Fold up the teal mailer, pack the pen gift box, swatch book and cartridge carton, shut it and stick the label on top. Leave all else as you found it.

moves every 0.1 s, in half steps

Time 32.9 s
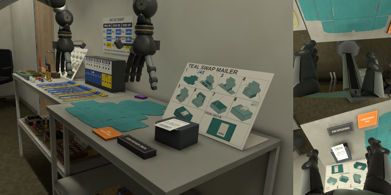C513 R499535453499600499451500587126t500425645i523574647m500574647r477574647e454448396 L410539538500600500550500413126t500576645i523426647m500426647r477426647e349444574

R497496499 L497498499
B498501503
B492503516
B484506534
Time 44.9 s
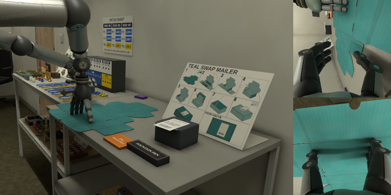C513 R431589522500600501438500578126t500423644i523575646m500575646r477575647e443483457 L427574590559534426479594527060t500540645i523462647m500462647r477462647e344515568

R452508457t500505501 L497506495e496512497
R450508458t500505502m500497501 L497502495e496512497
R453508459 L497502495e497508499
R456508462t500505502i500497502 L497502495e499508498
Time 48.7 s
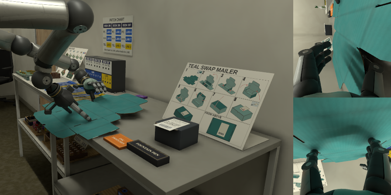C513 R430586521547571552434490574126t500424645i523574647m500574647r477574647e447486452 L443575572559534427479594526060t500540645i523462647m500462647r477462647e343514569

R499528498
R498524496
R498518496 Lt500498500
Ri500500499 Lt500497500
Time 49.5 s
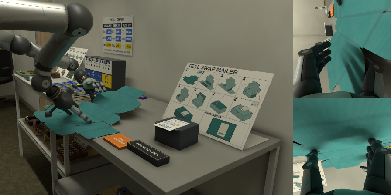C513 R430588521549570552434490574126t500424645i523574646m500574647r477574647e446488453 L442574571560534427482594530061t500541645i523462647m500462647r477462647e342514570

R499526494 L472454476524508472500t500495500
R497524495i500500501 L465450471524508472500
Rt500501500 L461452466522506473500
Ri500499502 L459458462522506473500
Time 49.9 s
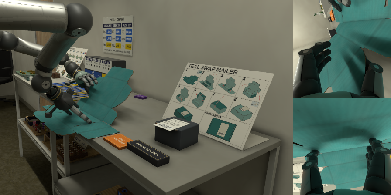C513 R430588521548570553434490574126t500425645i523575646m500574647r477574647e447488452 L434564565564534431504588547060t500540645i523462647m500462647r477462647e321510581

L455466460520506477500
Ri500498501 L454474458516506483500t500496499
L454482458511504490500
Ri500498501 L455492460t500496499e453490508
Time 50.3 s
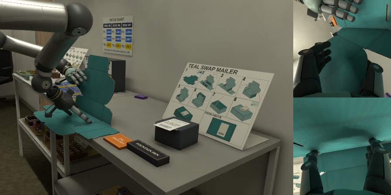C513 R430588521548570553434489574126t500424645i523575646m500574647r477574647e447488451 L424559557566534433515581556059t500539645i523462647m500462647r477462647e305509584

Ri500497501 L453502461500502500500
L453510461
L457518463499502503500
Rt500502501 L464524469
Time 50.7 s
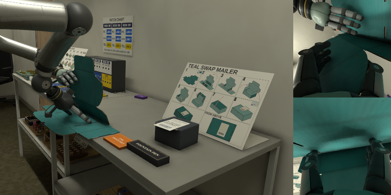C513 R430588521548570553433489574126t500424645i523575646m500574647r477574647e447488451 L416561550565534433517580557059t500539645i523462647m500462647r477462647e296508584

L474522475
Ri500496502 L486516485
Lt500497500
Ri500495502 Lr500501499
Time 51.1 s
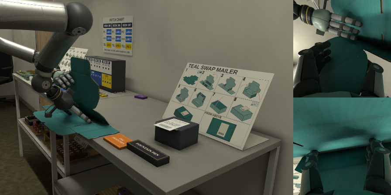C513 R430588521548570553433489574126t500424645i523575646m500574647r477574647e447488451 L413562548565534432518580558059t500539645i523462647m500462647r477462647e293509584

Lr500502499
L508502503500498500500
Ri500495502 L527494518505494488500
L541496538508490480500r500502500
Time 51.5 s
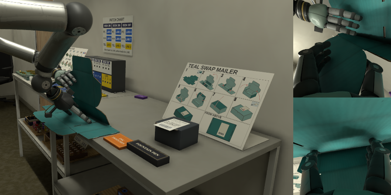C513 R430588521548570553433489574126t500424645i523575646m500574647r477574647e447488451 L417561550569532435522576561057t500537645i523462647m500462647r477461646e293509584

Ri500494502 L551506557506488481500
Rt500502502 L545522572503490487500t500500501
L524542571498492496500r500500501
L499558561496494504500t500501501
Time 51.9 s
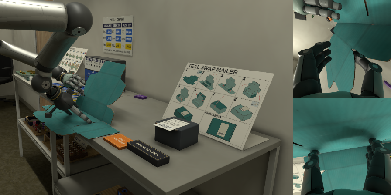C513 R430588521548570553433489574126t500424646i523575646m500574647r477574647e447488451 L424567565575527440523574563057t500537645i523462647m500462647r477463647e299514583

Rt500502501i500494503 L475562544497494508500t500502500r500499500
Rt500502500i500493503 L458544519500496509500
L448510499
L453480477499498503500
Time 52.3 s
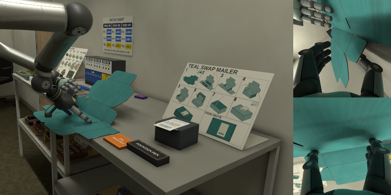C513 R430588521548570553433489574126t500424645i523575646m500574647r477574647e447488451 L415574568575530442518576563059t500540645i523462647m500462647r477462646e295515582

Rt500502500i500492503 L461470457e448478504
R500524496496502504500 L476470443e461480502
R501524497491502509500 L492472435t500499499e476488501
R501524497487502513500t500503501 L511480432
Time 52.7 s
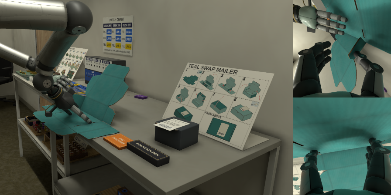C513 R430588521545573551434490574126t500424644i523575646m500574647r477574647e447487451 L410568556575531442517576563061t500541645i523462647m500462647r477462646e286511583

R501524497481502516500i500492503 L530488436
R501524497479502517500i500491503e497496504 L540496446t500498500
R501524497480502519500e500496504 L544502462t500498500
R498524496481502516500 L523504493498500501500
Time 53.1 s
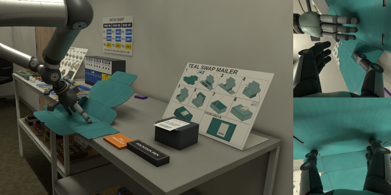C513 R430588522536584541435491575126t500424644i523575646m500574647r477574647e448483449 L418567547575531442518576563059t500539645i523462647m500462647r477462646e291514583

R498524496481502516500t500504502 L493504526496498504500
R498524496479502517500 L462506555491498509500
R498524496479502517500i500490504 L447502573489496510500
R498526496481502516500 L433504558485490514500
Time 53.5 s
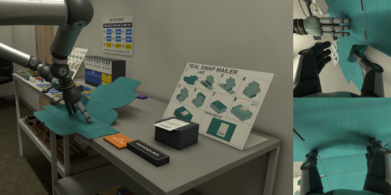C513 R431589522526592530436493576126t500423644i523575646m500574647r477574647e448482449 L410568559575532442511581558059t500539645i523462647m500462647r477462646e287512583

R499526494479502517500 L419506516479482520500t500501500
R499526494479502517500t500505503i500490504 L411506473473476522500
R497526495481502516500i500489504 L411506446473472522500
R498526492481500516500 L417504437475470521500
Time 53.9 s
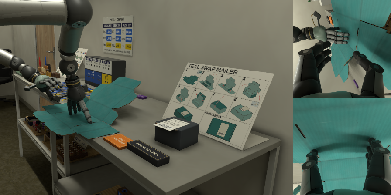C513 R431589523515597518436496577126t500423645i523574647m500574647r477574647e447482451 L391570553580534450488590541059t500539645i523462647m500462647r477462646e268507579

R498526492481500516500 L417506432473470522500
R498526492481500516500 L425510426476472519500
R498528492481500516500t500506503e483512529 L436514416480474514500
R498526492485500514500t500506503e484512526 L449522411485478510500
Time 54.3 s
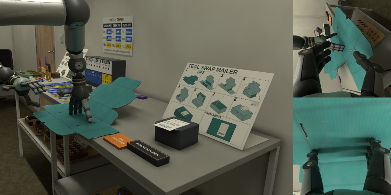C513 R432589523504600505437499577126t500423645i523574647m500574647r477574647e444482456 L376572537584537461469593521059t500539645i523462647m500462647r477462646e254501574

R497526490487500511500e489516519 L460530411488480508500
R497526490492500506500t500507502e493522513 L482544420491486504500
Re498518505 L510558444496494502500e538560508
L536554469500498500500
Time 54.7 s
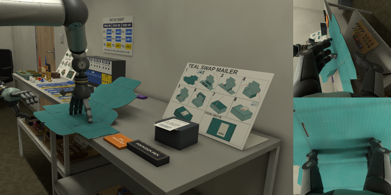C513 R432589523501600501437500578126t500423645i523575646m500574647r477575647e443483458 L374583522586537467465593513059t500539645i523462647m500462647r477462646e256508573

R495524489t500507502i500489504r500499500 L555530484
Rm500499500 L557510489
L553500494
Rt500508503i500488503 L537498497
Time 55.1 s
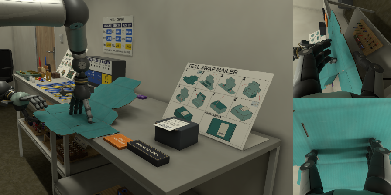C513 R432589523500600501437499578126t500423644i523575646m500575646r477575646e443483458 L385585521587537467465593513059t500539645i523462647m500462647r477462646e265518575

hold
Rr500498500
Rt500509504i500488504r500498501
hold
hold
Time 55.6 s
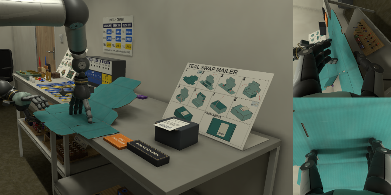C513 R432589523501600501437500578126t500423644i523575646m500574646r477575646e443483458 L386585521587537467465593513059t500539645i523462647m500462647r477462646e267518575

R495524489t500510504i500487505 L504474498
R496526488 L508450498501498502500
Rt500510504m500498501r500497501 L515438504502498504500
L524436513502500504500
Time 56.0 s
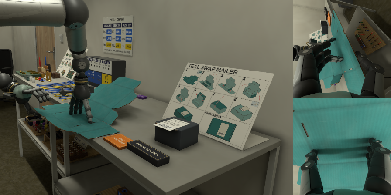C513 R432589523501600501437499578126t500423644i523575646m500575646r477574646e443483458 L388576522586539468463592514063t500543645i523462647m500462647r477462646e265515576

L537440524t500496501
Rt500511505 L547452532502500504500t500494500
L556470541502500504500t500492500
L560486544t500491500e541498515
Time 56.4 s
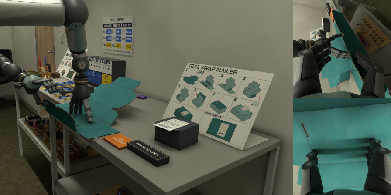C513 R432589523501600501437500578126t500423645i523574646m500574646r477574646e443483458 L397568529585541468461591514063t500543645i523462647m500462647r477462646e269511578

Ri500486505 L552500537501500502500t500491500
L538506526503500501500t500491500
Rt500511504m500498501 L502500499502504499500
L464496478500506496500
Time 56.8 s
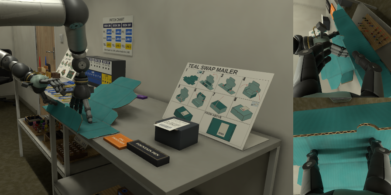C513 R432589523501600501437500578126t500424645i523575647m500574646r477574646e443482458 L400567531584542466461591515056t500536645i523462647m500462647r477462646e273511580

L432512476500510496500
Rt500511504 L414530489501514497500t500500499
Rr500497502 L420532518500518500500t500501500
L437524543500518500500t500504500
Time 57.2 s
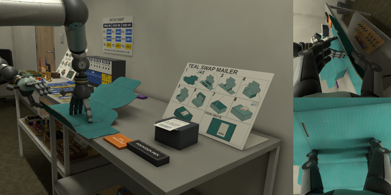C513 R432589523501600501437500578126t500424645i523575646m500575646r477574647e443483458 L384572532581541457464591519055t500535645i523462647m500462647r477462646e262506577

Rt500512504i500485505 L471504555500512500500t500504500
Rm500497501 L509484549500508500500t500504500
L540472531
L559466511t500502500
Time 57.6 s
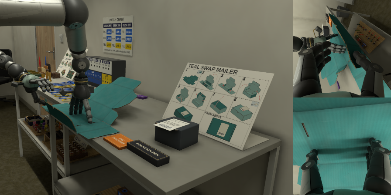C513 R432589523501600501437500578126t500424645i523575647m500574646r477574647e443483458 L386569541579541453465591521060t500540645i523462647m500462647r477462646e261503577

Rm500497502r500496501 L564472486
L564480468
Ri500484505 L550492457t500498500e547520512
Rr500497500 L534498456t500497500
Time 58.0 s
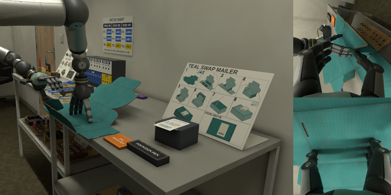C513 R432589523501600501437499578126t500424645i523574647m500574647r477574647e443482458 L398566535579541454465591521061t500541645i523462647m500462647r477462646e270507580

L516502470t500497500
Rt500513505
Rm500496501 Lt500498500
Ri500484504r500498501
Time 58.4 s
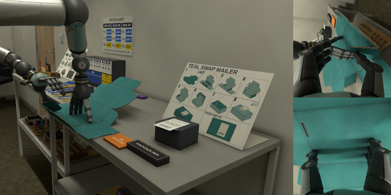C513 R432589523501600501437499578126t500424645i523574647m500574647r477573646e443482458 L399566532579541454465591521059t500539645i523462647m500462647r477462646e273509580

hold
Rm500496501r500499501 L498502505
Rt500514505 L483506524
Ri500484505 L466510548
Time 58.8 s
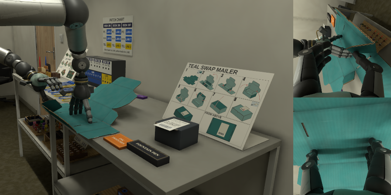C513 R432589523501600501437500578126t500424645i523574646m500574646r477573647e443482458 L396567536579541454465591521058t500538645i523462647m500462647r477462646e271508580

Rr500499501 L447516569
R495526489 L437518574t500501500
Rt500514505r500500501 L425520564499498498500
L414524552498496496500
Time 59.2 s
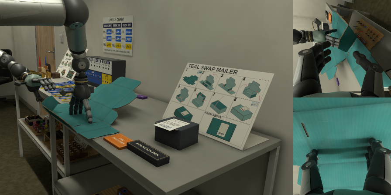C513 R432589523501600501437500578126t500424645i523574646m500574646r477573647e443482458 L381571551579540454466592520058t500539645i523462647m500462647r477462646e260502577

Rt500515505 L408528544498496496500
L417536539498496496500
Ri500484506r500500499 L448558526
L484568517
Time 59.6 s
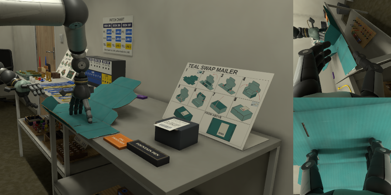C513 R432589523501600501437500578126t500424645i523574646m500574646r477574647e443482458 L367581558581537455467593518059t500539645i523462647m500462647r477462646e252498573

L525546514
L547512514
L547470510502502504500
L538442504503504505500
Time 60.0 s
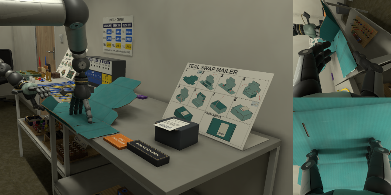C513 R432589523501600501437500578126t500424645i523574647m500574646r477574646e443482458 L375581561580539455466592519059t500539645i523462647m500462647r477462646e258504575

L533424495503504505500
L533420481502504504500
L540422473
Ri500484505 L547428465
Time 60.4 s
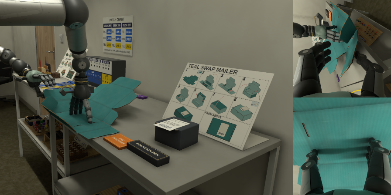C513 R432589523501600501437500578126t500424645i523574647m500574646r477574646e443482458 L382564557579541454465591521060t500540645i523462647m500462647r477462646e257499576

Rr500500501 L554440455e524498513
Ri500483504 L558454451
L566468445t500498500
L566482440
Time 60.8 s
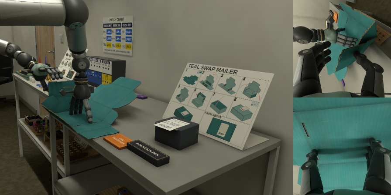C513 R432589523501600501437500578126t500424645i523574646m500574646r477574647e443482458 L395556546578541454465591521060t500540645i523462647m500462647r477462646e264501579

L565492434
L557502436
Rm500497502 L546510444
Rr500500499 L534512456t500498500e541522506
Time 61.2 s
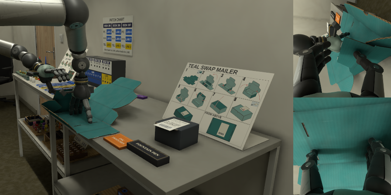C513 R432589523501600501437500578126t500424645i523574646m500574647r477574647e443482458 L406556534578541454465591521059t500540645i523462647m500462647r477462646e276507582

L517508476e524508504
Ri500484505
Rt500515506
L501502497
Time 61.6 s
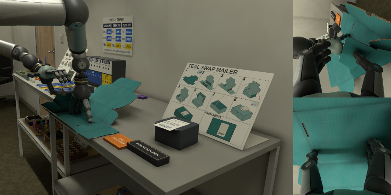C513 R432589523501600501437500578126t500424645i523574646m500574647r477574646e443482458 L407557533579541454465591521058t500538645i523462647m500462647r477462646e279508582

hold
Rt500515505 L491490513502500504500
Ri500484506 L473476536504500509500t500501501
Rm500497501 L454470556507500514500
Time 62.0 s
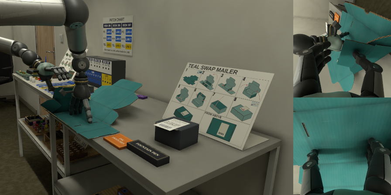C513 R432589523501600501437500578126t500425645i523574647m500574647r477574646e443482458 L403554538577546455461589523058t500538645i523462647m500462647r477462646e276505582

Rr500500501 L438472569511500517500t500502501
Ri500484505 L430484575513500521500
Rm500496501 L428498576513502522500t500501500
L442490563515502526500
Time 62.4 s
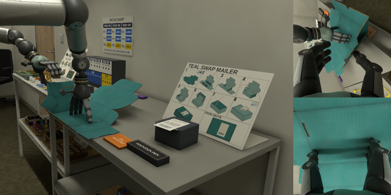C513 R432589523501600501437500578126t500425645i523574647m500574647r477574647e443482458 L388551554568561460448579531059t500540646i523462647m500462647r477462646e265496580

Rt500514504m500497500r500499500 L466470544517502530500i500499500m500499500
L501462511519508533500t500504499i500496500m500496500r500496500
R495526489t500511503i500488503r500499500 L536470478521516532500t500507499i500492500m500492500r500493500e615484537
R496510488t500507501i500493500m500496500r500496500 L557480458521520530500t500509500i500491500m500491500r500491501e646482537
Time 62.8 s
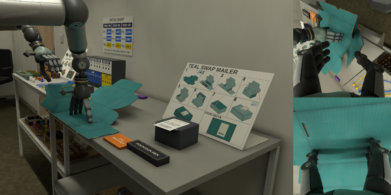C513 R432589523501600501437500578126t500425645i523574647m500573646r477574647e443482458 L389545554550579465435561546068t500543645i523458647m500458647r477458646e276492584

R497486486t500508500i500492500m500493500r500492500 L562490453523520529500t500501500i500499500m500499500r500499500e656474525
R505454479504500503500t500510500i500490500m500490500r500489500 L559502448526520530500t500502500i500499500m500499500r500499500e661458509
R514424475512500505500t500510500i500491500m500490500r500489500 L554514446526518530500t500503500i500497500m500497500r500497500e656444494
R524430463520498508500t500508500i500490500m500489500r500489500 L551526445527516527500t500508500i500492500m500492500r500492500e650436474
